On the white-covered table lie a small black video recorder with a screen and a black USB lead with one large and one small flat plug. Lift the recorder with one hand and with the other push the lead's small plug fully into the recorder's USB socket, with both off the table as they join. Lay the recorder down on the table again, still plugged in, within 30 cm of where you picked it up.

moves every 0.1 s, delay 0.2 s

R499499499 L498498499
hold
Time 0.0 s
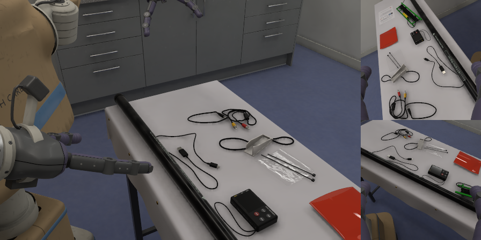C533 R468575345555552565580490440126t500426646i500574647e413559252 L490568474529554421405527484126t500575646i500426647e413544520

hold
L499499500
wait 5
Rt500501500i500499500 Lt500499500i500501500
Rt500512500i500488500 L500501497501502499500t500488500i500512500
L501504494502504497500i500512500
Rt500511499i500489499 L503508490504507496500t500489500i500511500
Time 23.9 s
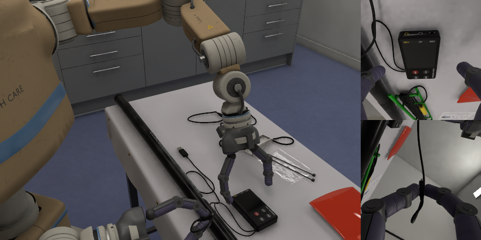C533 R503616349593506536486416553000t500492645i500510646e385631313 L532637386519592465587501549093t500555646i500446647e494550454

R499481501505498496500 L499513497i500505500
R499486501504498497500 L500508498i500505500
R498491500 L499505499i500505500
R498495499501499498500 Li500505500
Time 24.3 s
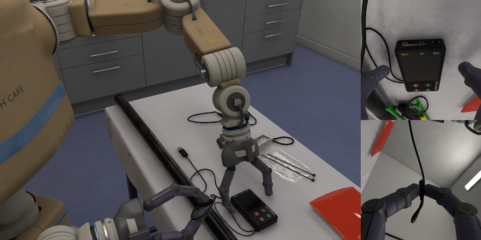C533 R503608349592498539479414546000t500492645i500510646e387630312 L533643385519592466587500549090t500558646i500451646e494554451

Li500505500
Li500505500
Li500505500
Li500505500
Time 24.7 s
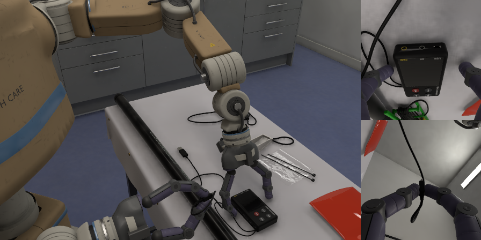C533 R503605349591494540475413543000t500492645i500510646e387630311 L533646385519592466587500549084t500558646i500457646e494555451

Li500505500
Li500505500
Li500505500
Li500505500
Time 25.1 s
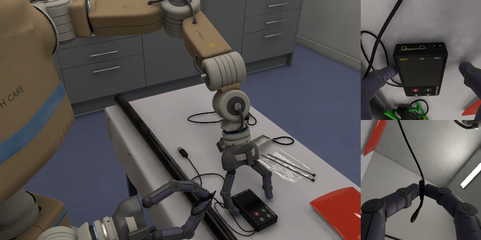C533 R503605349591494540475413543000t500492645i500510646e387630311 L533646384519592466587500549080t500558646i500462646e494555451

Lt500488500i500506499
Lt500473498i500525493
Rt500533476i500451456 Lt500458493i500544481
Lt500454486i500552468
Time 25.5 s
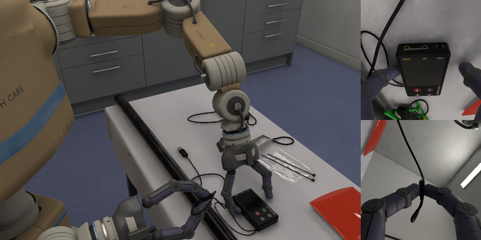C533 R503605349591494540475413543000t500492645i500510646e387630311 L533646384519592466587500549072t500556646i500467646e494555451

Lt500455484i500552467
hold
L499495500
L499491500t500456485i500553467
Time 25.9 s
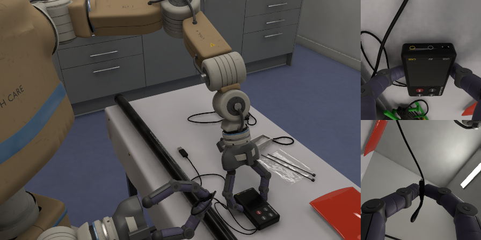C533 R503605349591494540475413543000t500492645i500509646e387630311 L533646385519592466587500549050t500542646i500475645e494555451

L501483499
L502475498
L502468497499497500500
L501466496498494501500
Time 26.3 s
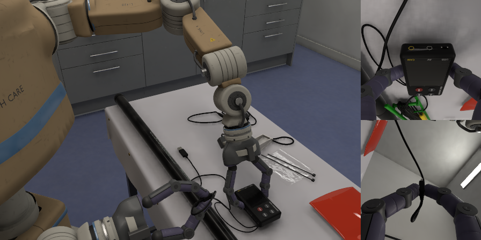C533 R503605349591494540475413543000t500492645i500509646e387630311 L533641384520592466587500549050t500541645i500474645e494554451

L500470495497490502500e498485499
L498475493496487502500e498487499
L496481493495484502500
L495484493494482502500
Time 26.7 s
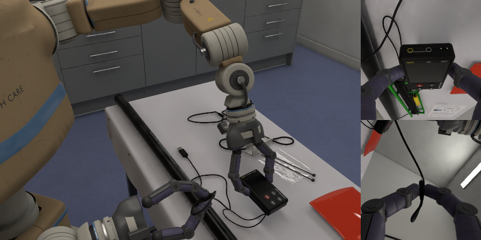C533 R503605349591494540475413543000t500492645i500509646e387630311 L534629383522591465581503558050t500541645i500474645e494547452

L494485492494482502500
L494485492494482502500
L494484492494483502500
L494484493494482502500
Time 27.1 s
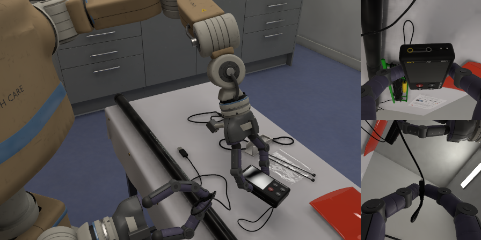C533 R503605349591494540475413543000t500492645i500509646e387630311 L533622379528589464564511576050t500541645i500474645e493545453

L494485493494482502500
L495485492494482502500
L495485492494482503500
L494485492495482503500
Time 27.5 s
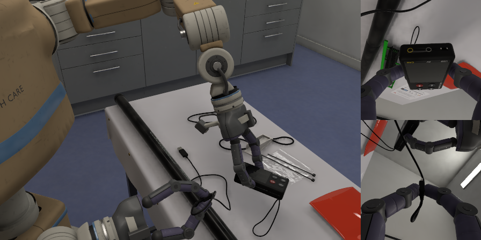C533 R503605349591494540475413543000t500492645i500509646e387630311 L531617376535587465542520589050t500541645i500474645e493543452

L494485492495482502500
L494485492494482502500
L494484492494482502500e497490486
L494484493494482502500
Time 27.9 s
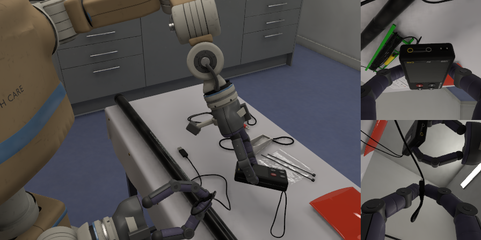C533 R503605349591494540475413543000t500492645i500509646e387630311 L530611373541585468516528595050t500541645i500474645e493541448

L495484493494482502500
L495485492494482502500
L494485492495482502500e494488481
L494485492495482502500e492484480
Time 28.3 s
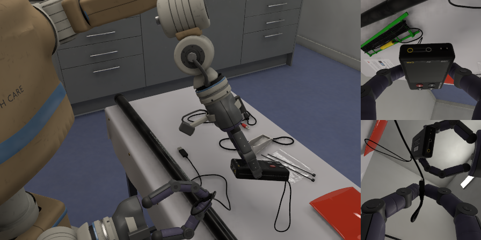C533 R503605349591494540475413543000t500492645i500509646e387630311 L528605370546584471490537592050t500541645i500474645e491537443

L494484493494482502500e490482480
L494485493494482502500e489483481
L494486492495482502500e488485479
L493486490495483502500e487485478
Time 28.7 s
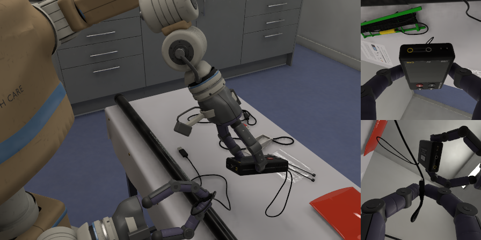C533 R503605349591494540475413543000t500492645i500509646e387630311 L526599367550584477466543583050t500541645i500474645e488531435

L491491488495486502500e486486477
L489496485496489501500e486490476
R499499501 L489503483498492500500
L491508484499496500500
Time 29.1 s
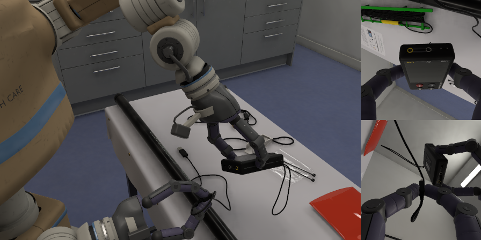C533 R503605349591494540475413543000t500492645i500509646e387630311 L523595362552584483447547570050t500541645i500474645e483525427

L496511488
L500510493499500500500
L501507497
L501504499
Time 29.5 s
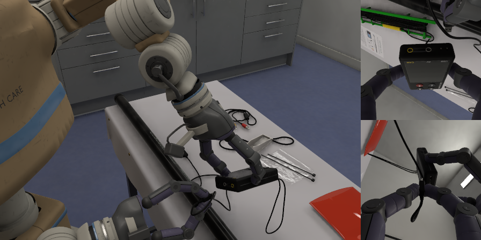C533 R503605349591494540475413543000t500492645i500509646e387630311 L521599356552584484443548567050t500541645i500474645e480526418

hold
L499499500
hold
hold
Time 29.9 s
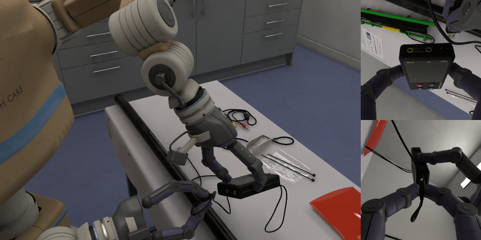C533 R503605349591494540475413543000t500492645i500509646e387630311 L522601355552584484443548566050t500541645i500474645e480528417

hold
hold
L499498502
hold
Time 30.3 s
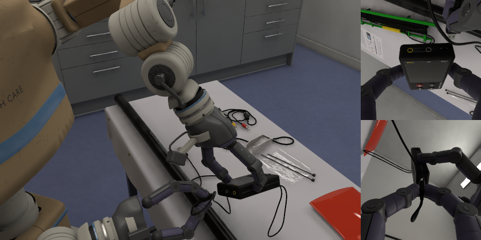C533 R503605349591494540475413543000t500492645i500509646e387630311 L522601355552584484443549566050t500541645i500474645e480528417

hold
hold
hold
hold
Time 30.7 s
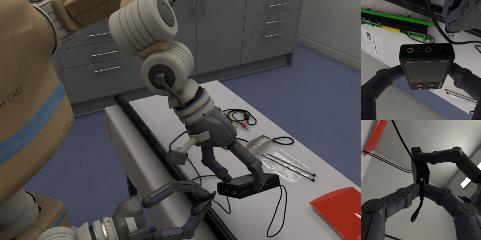C533 R503605349591494540475413543000t500492645i500509646e387630311 L522601355552584484443549566050t500541645i500474645e480528417

hold
hold
hold
hold
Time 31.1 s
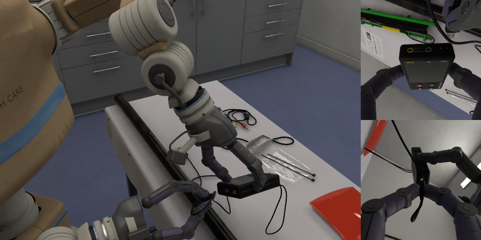C533 R503605349591494540475413543000t500492645i500509646e387630311 L522601355552584484443549566050t500541645i500474645e480528417

hold
R497497504500499503500 L496500505501498502500
R494496507500497507500 L494501511502495504500
R490495512501494511500 L490502517503492507500e497495499
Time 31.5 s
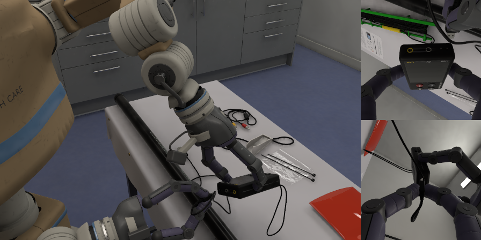C533 R503605349591495540476413543000t500492645i500509646e387630311 L522601356552584484443548566050t500541645i500474645e480528417

R488494515501492515500 L487503522504490509500e495491499
R487493517501492516500 L485503524505490510500e494490499
R486493517500492516500 L485504525505490511500e495492500
R486493517500491516500 L484504525505490512500e496493501
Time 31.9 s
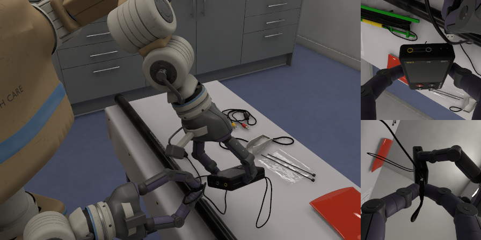C533 R500604353588507547485410541000t500492645i500509646e391629308 L518603362546589492432540562050t500541645i500474645e479526417

R487493517501491517500 L483503524505490513500e498495503
R488494516501491517500 L482503523503491515500e503498507
R488495516500492516500 L482503522502492515500e505500510
R490496514500493514500 L485502518501494513500e504500509
